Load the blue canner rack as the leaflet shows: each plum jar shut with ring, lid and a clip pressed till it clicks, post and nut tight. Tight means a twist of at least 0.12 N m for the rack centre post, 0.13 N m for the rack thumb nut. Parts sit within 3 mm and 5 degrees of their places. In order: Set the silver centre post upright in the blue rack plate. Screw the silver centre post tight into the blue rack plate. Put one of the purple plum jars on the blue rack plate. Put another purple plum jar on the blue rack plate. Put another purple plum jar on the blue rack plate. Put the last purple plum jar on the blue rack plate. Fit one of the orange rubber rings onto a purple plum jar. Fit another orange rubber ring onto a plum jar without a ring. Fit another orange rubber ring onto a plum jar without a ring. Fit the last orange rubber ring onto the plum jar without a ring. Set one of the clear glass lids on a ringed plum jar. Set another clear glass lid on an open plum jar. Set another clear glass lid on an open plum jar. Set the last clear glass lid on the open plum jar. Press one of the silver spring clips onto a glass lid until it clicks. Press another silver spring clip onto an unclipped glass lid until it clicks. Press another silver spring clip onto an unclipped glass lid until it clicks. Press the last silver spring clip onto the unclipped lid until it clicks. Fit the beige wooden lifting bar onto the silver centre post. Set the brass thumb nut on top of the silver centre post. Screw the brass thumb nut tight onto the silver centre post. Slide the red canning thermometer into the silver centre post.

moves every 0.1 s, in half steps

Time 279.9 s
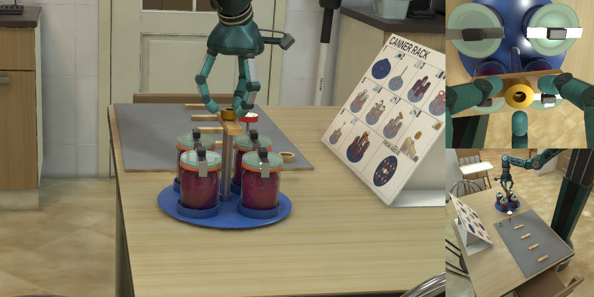C517 R505579567498600492469492405043t500471653i526515652m475515653e454511601

R500498500500396502500
R500498500500396500500
R500500500500398500500
R500500502500398502500
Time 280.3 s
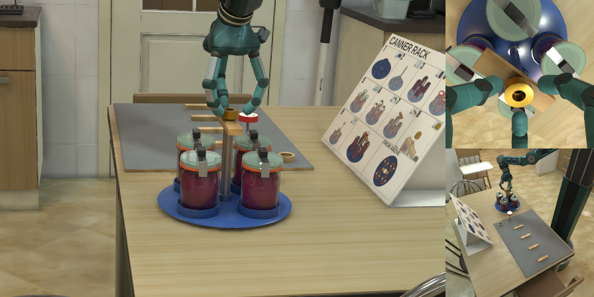C517 R505579567504600492543492410043t500471653i526515652m474515653e462502598

R500498502500398502500
R500498502500398500500
R500500500500398500500
R500500500500398500500
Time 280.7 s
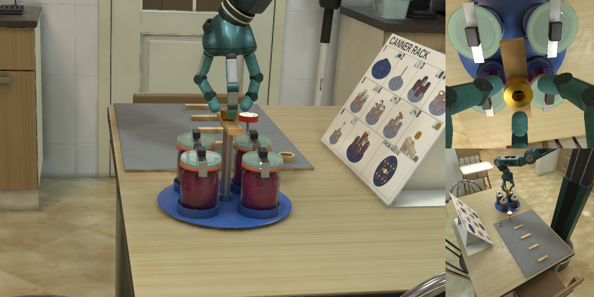C517 R505579567508600497593492465043t500471653i526515652m474515653e466500601

R500500500498396500500
R500500500498396500500
R498500500498398502500
R500500502500402500500
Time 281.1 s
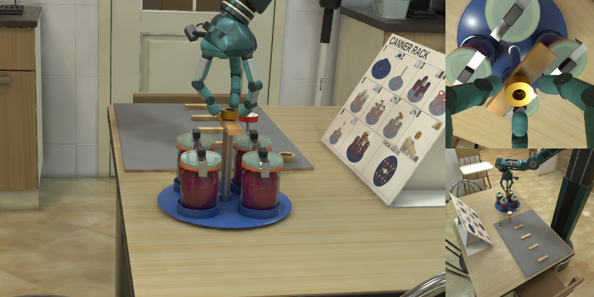C517 R505579567507600503591492540043t500471653i526515652m474515653e462509608

R500504502500416500500
R500506500498438500500
R500504500498466500500
hold
